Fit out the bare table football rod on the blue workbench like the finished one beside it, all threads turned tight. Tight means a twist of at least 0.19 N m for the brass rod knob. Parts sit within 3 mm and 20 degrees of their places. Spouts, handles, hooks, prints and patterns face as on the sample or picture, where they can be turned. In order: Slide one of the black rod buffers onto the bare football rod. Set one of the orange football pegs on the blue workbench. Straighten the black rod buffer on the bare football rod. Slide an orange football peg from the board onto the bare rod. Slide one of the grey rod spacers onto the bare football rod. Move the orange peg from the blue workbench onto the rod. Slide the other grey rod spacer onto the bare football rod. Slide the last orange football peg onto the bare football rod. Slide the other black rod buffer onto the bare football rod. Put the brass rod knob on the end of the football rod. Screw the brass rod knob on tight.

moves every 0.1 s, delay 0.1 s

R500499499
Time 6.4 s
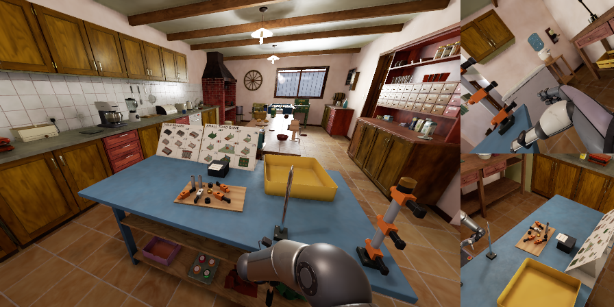C523 R564621321589502545545504411081t513490603i518589604m503590605r489590602e537564284 E521523

R500498499
R499493499e500494500
R499486500e500486500
R499477500e500478500
R499471500e500472499
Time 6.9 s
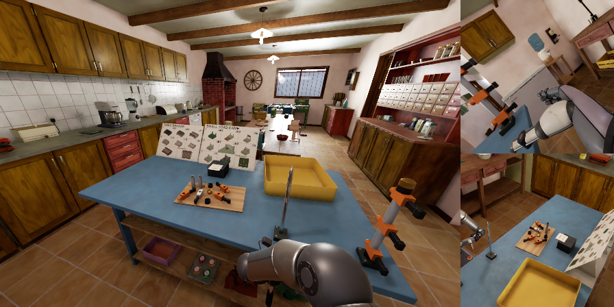C523 R564621321589502545545504411081t513490603i518589604m503590605r489590602e537563284 E521523

R500468499e500469499
R500467499e500469499
R500469499e500470499
R499472499e500473500
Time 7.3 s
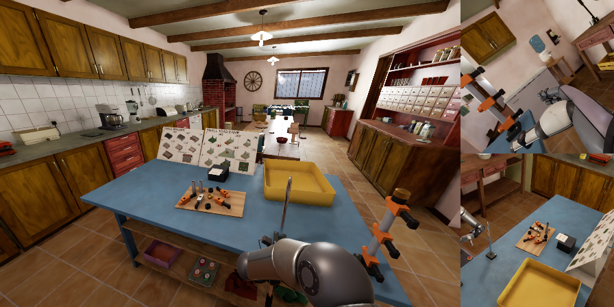C523 R564619321589502545545503411081t513490603i518589604m503590605r489590602e537562283 E521523

R499474499e500474500
R499474500e500474500
R500473500e500474500
R500473500e500474500
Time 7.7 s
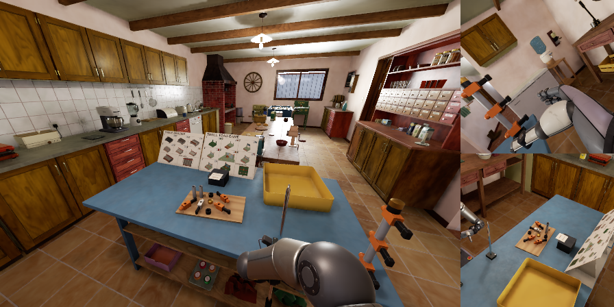C523 R564619321589502545545504411081t513490603i518589604m503590605r489590602e537562283 E521523

R500474499e500474500
R500473499e500474500
R499474499e500475500
R499475499e500476500
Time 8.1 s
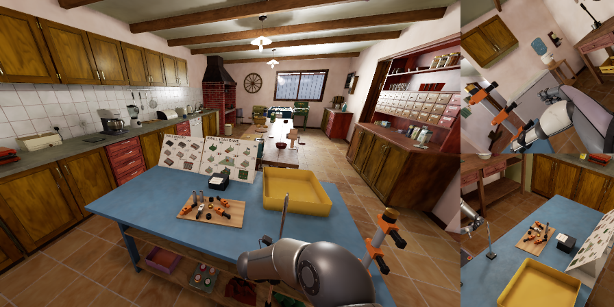C523 R564619321589502545545504411081t513490603i518589604m503590605r489590602e537562283 E521523

R499477499e500478501
R500482500e500481502
R500489500
hold
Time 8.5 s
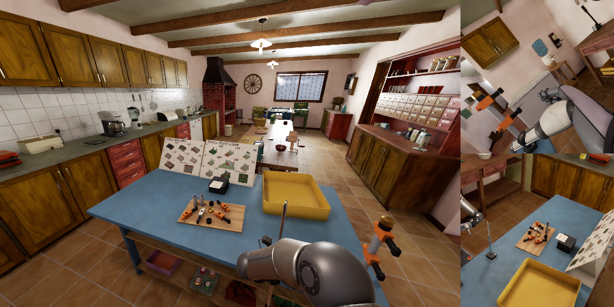C523 R564620321589502545545504411081t513490603i518589604m503590605r489590602e537563284 E521523

hold
hold
hold
Re507502501
Re514504501
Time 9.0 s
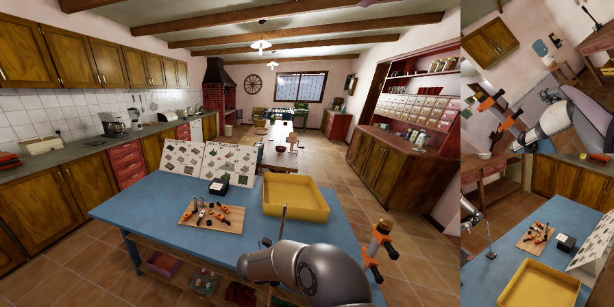C523 R564621321589502545545504411081t513490603i518589604m503590605r489590602e538564284 E521523

hold
hold
hold
hold
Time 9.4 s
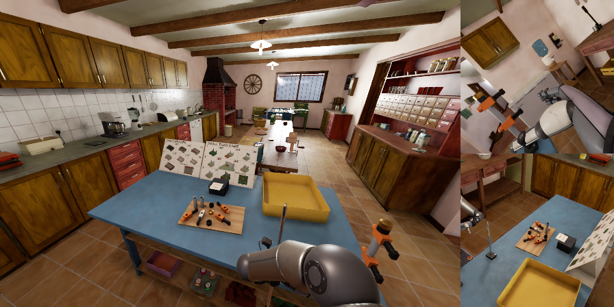C523 R564621321589502545545504411081t513490603i518589604m503590605r489590602e540565284 E521523

R499499499 B500501500
B501505499
B504513498
B506522497
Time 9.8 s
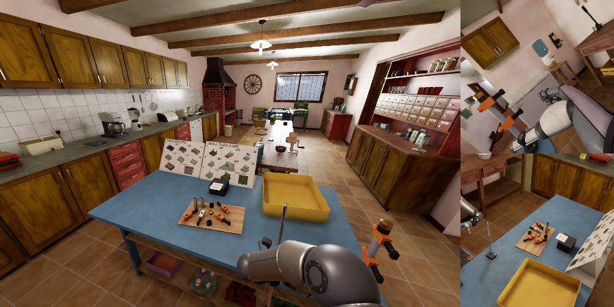C523 R564621321589502545545504411081t513490603i518589604m503590605r489590602e539565285 E521523

B508530495
B510537494
B512544493
B514550492
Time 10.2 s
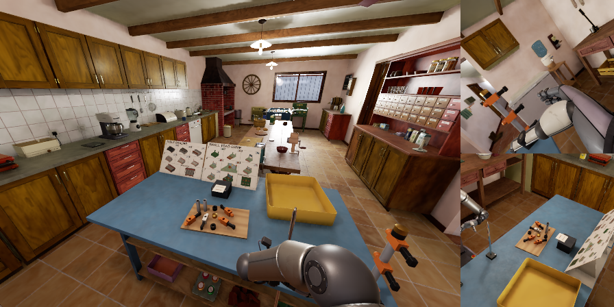C523 R564621321589502545545504411081t513490603i518589604m503590605r489590602e538565286 E521523

B515555491
B517559490
B518563490
B518566490
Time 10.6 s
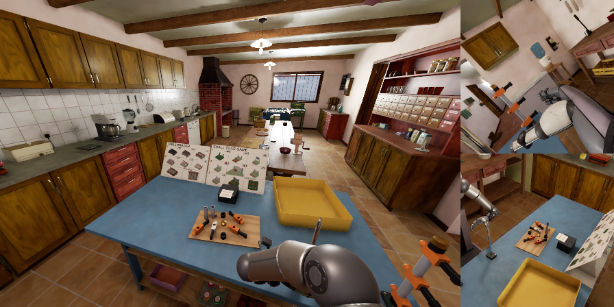C523 R564621321589502545545504411081t513490603i518589604m503590605r489590602e538565287 E521523

B518567489
B519568489
B519568489
B519567489
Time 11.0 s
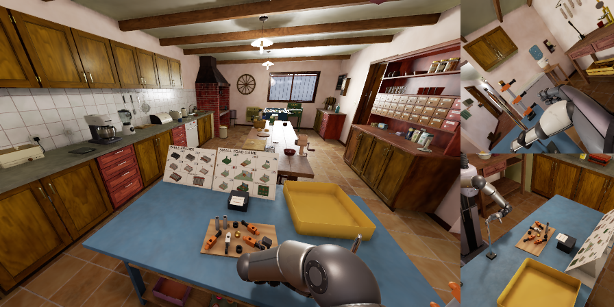C523 R564621321589502545545504411081t513490603i518589604m503590605r489590602e538565286 E521523

B518564490
B517560491
B515556491
B514551491
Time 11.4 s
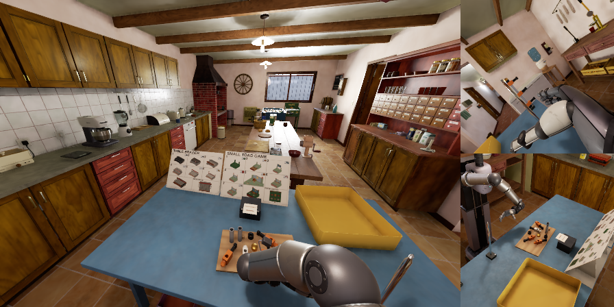C523 R564621321589502545545503411081t513490603i518589604m503590605r489590602e539565285 E521523

B513545492
B511539494
B508532495
B506524496
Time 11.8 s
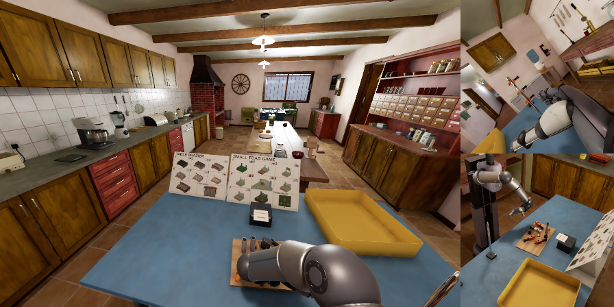C523 R564621321589502545545503411081t513490603i518589604m503590605r489590602e540565284 E521523

B504515498
B502507499
hold
hold
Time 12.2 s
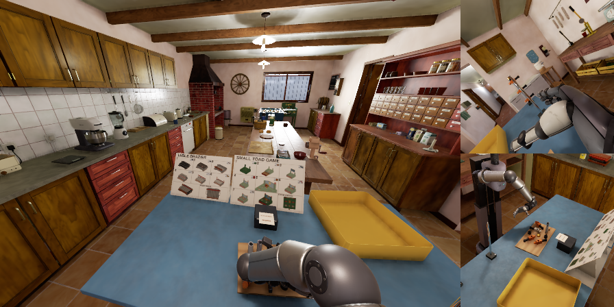C523 R564621321589502545545503411081t513490603i518589604m503590605r489590602e541565284 E521523

hold
hold
hold
hold
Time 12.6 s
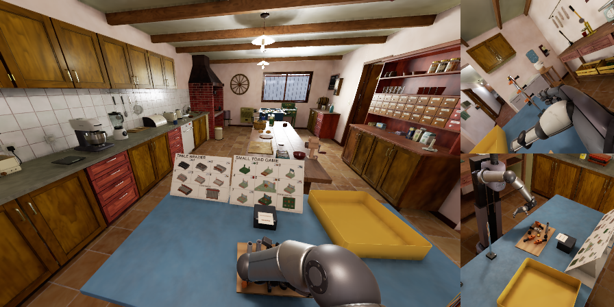C523 R564621321589502545545503411081t513490603i518589604m503590605r489590602e541565284 E521523

hold
E496503
E476517
E445540
E412563
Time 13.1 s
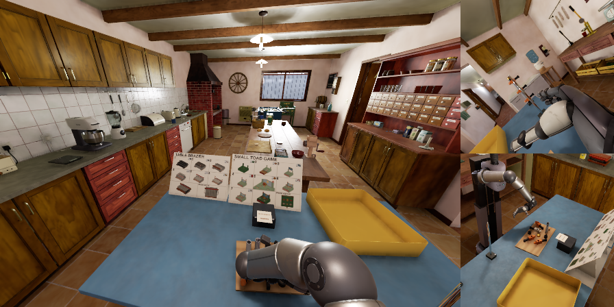C525 R559620324587502550549504413081t513490603i518589604m503590605r489590602e538564286 E519525

E391578
E390579
E408565
E442541
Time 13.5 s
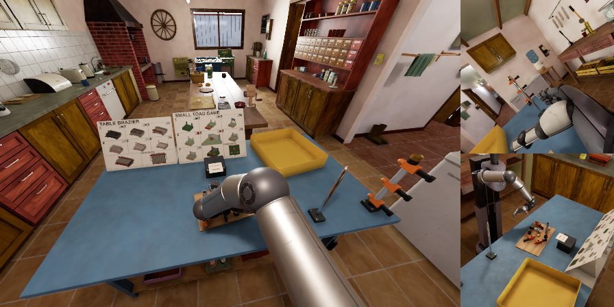C543 R513613342558502582582504442081t513490603i518589604m503590605r489590602e509557298 E493543

hold
hold
hold
hold
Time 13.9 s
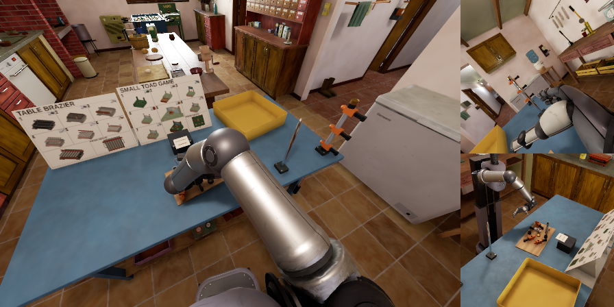C549 R496611344545502589589504455081t513490603i518589604m503590605r489590602e499555300 E485549

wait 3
Ri499500500m500494500r500499500
Ri497500500m500472495r500483501
Ri496500500m501453477r501456489
Ri496500500m502458464r502448464
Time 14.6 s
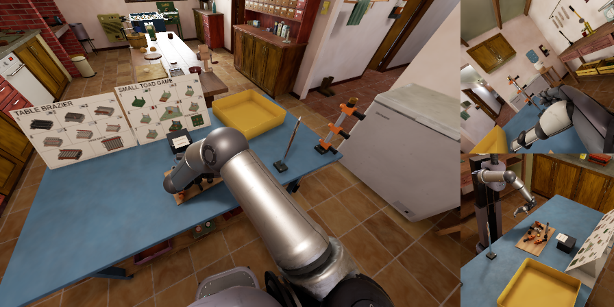C549 R496611344545502589589504455072t513490603i515589604m503559598r490568602e499555300 E485549

Rm502478467r502466456
Rm501493482r501489467
Rm500497493
Rm500499495r500500495
